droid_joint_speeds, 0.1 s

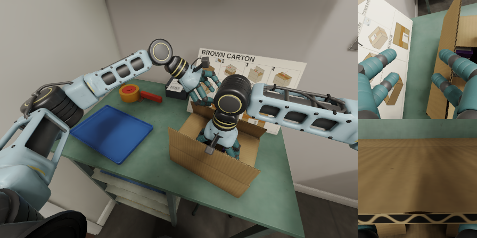R joints 98 20 -93 103 97 -88 6, 403 -4 107, 0 0 -100, 24 97 0, 112, tips 19 -66 131, 19 67 131, -19 66 131, -19 -66 131. L joints 79 42 -67 91 109 -60 34, 557 42 211, 19 -77 -61, -96 0 -29, 53, tips 19 35 131, 19 -34 131, -19 -34 131, -19 28 130. Torso joints 661. Base. Head 18 46. Camera 129 26 513, 66 22 -71, 31 -95 0

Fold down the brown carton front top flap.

[0.00, 0.01, 0.00, 0.01, 0.00, 0.00, 0.01, 0.00, 0.000, 0.000, 0.000, 0.000, 0.000, 0.000, 0.000, 0.000, 0.000, 0.000, 0.000, 0.000, -0.09, -0.02, -0.08, -0.02, 0.06, -0.13, 0.12, 0.53, 0.000, 0.000, 0.000, 0.000, 0.000, 0.000, 0.000, 0.000, 0.000, 0.000, 0.014, 0.004, 0.000, 0.000, 0.000, 0.00, 0.00, 0.00]
